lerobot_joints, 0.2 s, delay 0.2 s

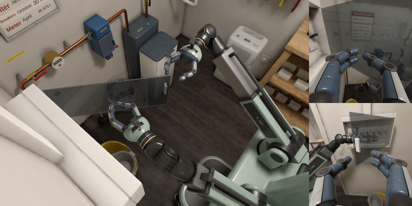R joints 6 117 192 92 -101 28, 570 19 1312, -8 99 -6, 100 8 -1, 45, tips 0 -31 145, 12 32 146, -12 32 146. L joints 19 125 35 40 -44 59, 643 263 1304, 99 -12 -2, -12 -99 0, 7, tips 0 13 144, 12 -11 146, -12 -11 146. Torso joints 536. Camera 333 435 1951, 30 -37 -88, -77 -64 1
{"right_j1.pos": 5.7, "right_j2.pos": 117.4, "right_j3.pos": 192.0, "right_j4.pos": 91.5, "right_j5.pos": -101.0, "right_j6.pos": 27.9, "right_grip.pos": 36, "right_thumb_x.pos": 0.0, "right_thumb_y.pos": -30.5, "right_thumb_z.pos": 145.3, "right_index_x.pos": 11.5, "right_index_y.pos": 32.3, "right_index_z.pos": 145.7, "right_middle_x.pos": -11.5, "right_middle_y.pos": 31.7, "right_middle_z.pos": 145.8, "left_j1.pos": 19.2, "left_j2.pos": 125.2, "left_j3.pos": 34.9, "left_j4.pos": 39.6, "left_j5.pos": -43.7, "left_j6.pos": 58.8, "left_grip.pos": 5, "left_thumb_x.pos": 0.0, "left_thumb_y.pos": 12.7, "left_thumb_z.pos": 144.2, "left_index_x.pos": 11.5, "left_index_y.pos": -11.2, "left_index_z.pos": 145.5, "left_middle_x.pos": -11.5, "left_middle_y.pos": -11.2, "left_middle_z.pos": 145.5, "t1.pos": 536.1}

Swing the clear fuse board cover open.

{"right_j1.pos": 15.8, "right_j2.pos": 120.4, "right_j3.pos": 131.4, "right_j4.pos": 85.0, "right_j5.pos": -96.2, "right_j6.pos": 30.0, "right_grip.pos": 40, "right_thumb_x.pos": 0.0, "right_thumb_y.pos": -33.9, "right_thumb_z.pos": 145.0, "right_index_x.pos": 11.5, "right_index_y.pos": 33.4, "right_index_z.pos": 146.4, "right_middle_x.pos": -11.5, "right_middle_y.pos": 33.6, "right_middle_z.pos": 146.3, "left_j1.pos": 5.9, "left_j2.pos": 124.2, "left_j3.pos": 48.0, "left_j4.pos": 1.6, "left_j5.pos": -34.3, "left_j6.pos": 88.7, "left_grip.pos": 10, "left_thumb_x.pos": 0.0, "left_thumb_y.pos": 15.1, "left_thumb_z.pos": 145.1, "left_index_x.pos": 11.5, "left_index_y.pos": -14.7, "left_index_z.pos": 146.4, "left_middle_x.pos": -11.5, "left_middle_y.pos": -14.7, "left_middle_z.pos": 146.4, "t1.pos": 536.1}
